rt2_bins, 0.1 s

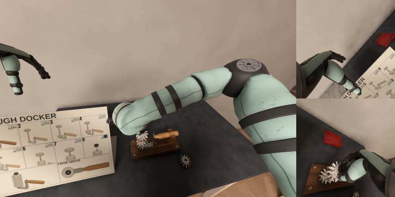R 466 -33 156, -1 1 -100, 84 -54 -1, 27, tips 13 20 104, 20 59 105, 6 59 106. L 489 277 396, 0 0 -100, -100 0 0, 81, tips 13 10 103, 18 -89 104, 3 -90 105. Base. Camera 184 -10 532, 81 -13 -58, -14 -99 3

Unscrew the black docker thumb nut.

0 128 128 128 128 127 133 195 128 129 128 128 127 128 128 127 128 128 128 128 128 128 128 0 128 128 128 128 128 128 128 128 128 128 128 128
